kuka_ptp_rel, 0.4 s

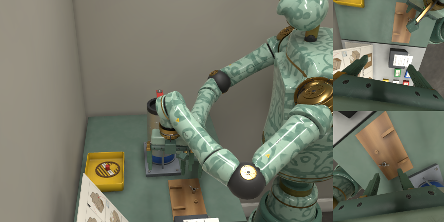R joints 64 -4 -86 75 91 -106 29, 401 84 94, 0 0 -100, 99 -12 0, 50. L joints 65 48 -52 106 127 -139 16, 463 271 269, 0 0 -100, -100 -7 0, 110. Torso joints 371. Base. Camera 372 1229 1043, 9 -85 -52, -99 -11 1

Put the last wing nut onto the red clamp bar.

R: PTP_REL {A1 -3.46, A2 -2.33, A3 -1.44, A4 -4.38, A5 -4.81, A6 4.18, A7 5.06}
